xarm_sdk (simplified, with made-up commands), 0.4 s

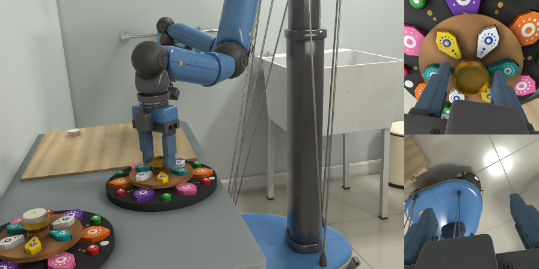R 363 -318 879, 0 0 -100, -17 -99 0, 94. L 355 589 868, 0 0 -100, 79 -61 0, 53. Base. Camera 267 1516 1207, -1 -95 -30, -100 3 -6
right.set_servo_cartesian([362.5, -318.0, 879.1, 179.9, 0.1, -9.7])
right.set_gripper_position(850)
left.set_servo_cartesian([354.7, 589.1, 867.6, 179.8, 0.2, 52.2])
left.set_gripper_position(481)
base.move(0.0, 0.0, 0.0)

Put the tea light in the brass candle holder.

right.set_servo_cartesian([362.5, -318.1, 879.1, 179.9, 0.1, -9.7])
left.set_servo_cartesian([359.3, 582.3, 885.6, 179.8, 0.2, 52.2])
base.move(-0.1, 0.1, 0.0)
